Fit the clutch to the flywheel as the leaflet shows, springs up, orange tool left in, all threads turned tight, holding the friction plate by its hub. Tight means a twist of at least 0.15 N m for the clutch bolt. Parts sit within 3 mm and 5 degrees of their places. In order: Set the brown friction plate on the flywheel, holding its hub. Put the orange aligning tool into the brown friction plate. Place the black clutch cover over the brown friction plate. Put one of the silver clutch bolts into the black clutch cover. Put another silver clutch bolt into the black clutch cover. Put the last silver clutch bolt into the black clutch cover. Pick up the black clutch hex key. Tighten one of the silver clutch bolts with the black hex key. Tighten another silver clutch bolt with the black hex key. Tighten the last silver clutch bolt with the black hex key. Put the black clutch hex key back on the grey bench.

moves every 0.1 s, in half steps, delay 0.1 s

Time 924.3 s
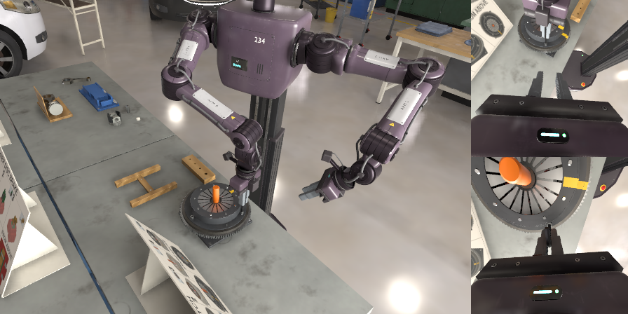C537 R517707456500600500564500577006e460614495 L562677438441574531546500589024e639592476

R498498504500608500500e504500500
R498498504500600500500
R498492504
R500486504500496500500e502490496
R500488504500442500500e507474491
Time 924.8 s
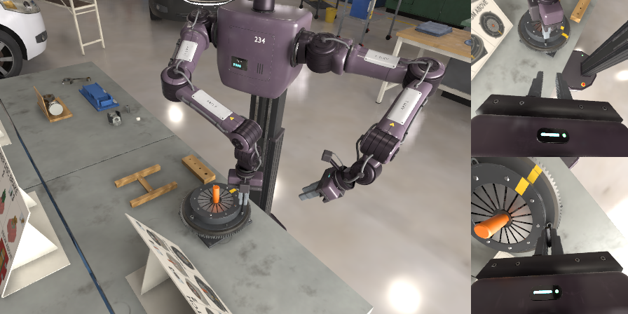C537 R517706456500600500600500491006e459615495 L562677438441574531546500589024e639592476

R500496504500404500500e511468489
R500498502500390500500
R500498502500388500500
R500498502500388500500
R498498504500386500500
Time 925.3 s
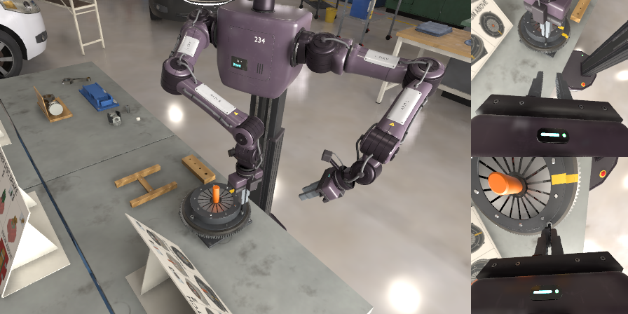C537 R518705456499600501573500569006e461607493 L562677438440574531546500589024e639592476

R498498504500386500500
R500498504500388500500
R500498502500388500500
R498498502500388500500e514482495
R498498504500388500500e502496500
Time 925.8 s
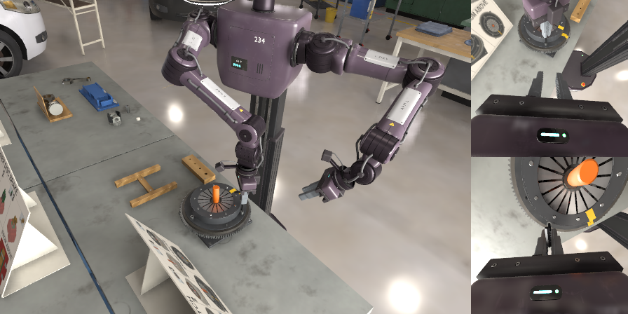C537 R518705456499600500483500599006e464599491 L562677438441574531546500589024e639592476

R498498504500388500500e502500500
R498498502500386500500e500502502
R498498504500386500500e498504502
R500500504500388500500e500500502
R500498502500388500500e504496500
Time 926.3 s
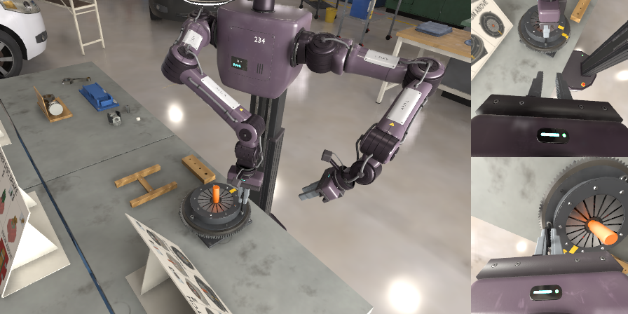C537 R517705456499600500405499531006e463598491 L562677438441574531546500589024e639592476

R500498504500386500500e502502500
R500498504500386500500e502502500
R498498502500388500500e500500502
R498498502500388500500e506500499
R498498502500388500500e506498499
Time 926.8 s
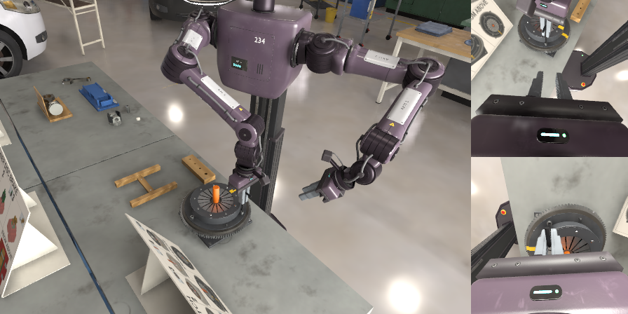C537 R517705456500600499437499422006e463598491 L562677438441574531546500589024e639592476

R500498502500386500500e504500500
R500498504500386500500e502506500
R500498502500396500500
R500502502500436500500
R500502504500478500500
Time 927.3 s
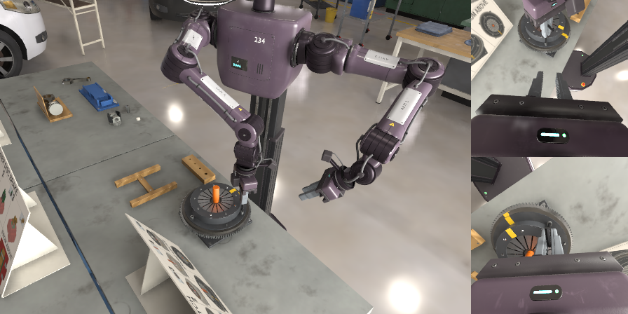C537 R517705456500600500537500407006e464596491 L562677438441574531546500589024e639592476

R498506504
R498506504
R500504504
hold
hold
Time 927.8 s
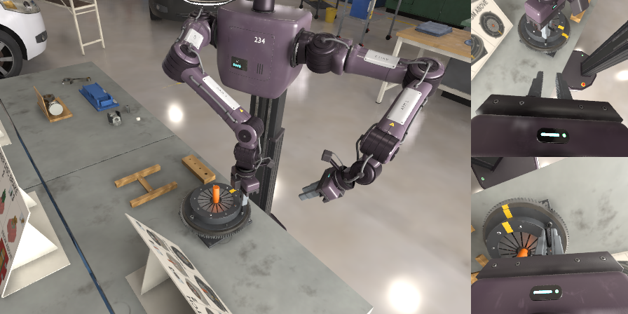C537 R517707456500600500546500411006e465596490 L562677438441574531546500589024e639592476

hold
R500498502500548500500
R500498504500598498500
R498498504498612498500
R500498504500614498500
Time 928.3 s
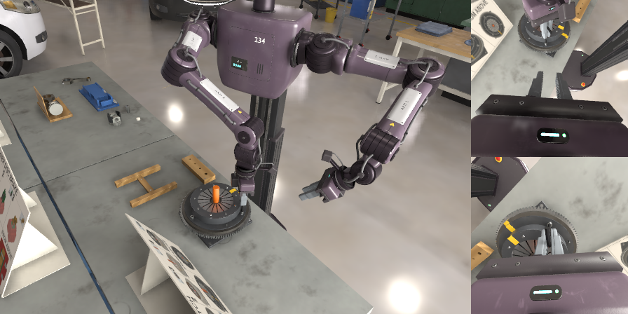C537 R517707456500600500500500400006e463600491 L562677438440574531546500589024e639592476

R500498502500614498500
R500498504500614500500
R500500502500614500500
R500500502500614500500
R500500504498612500500e499526508
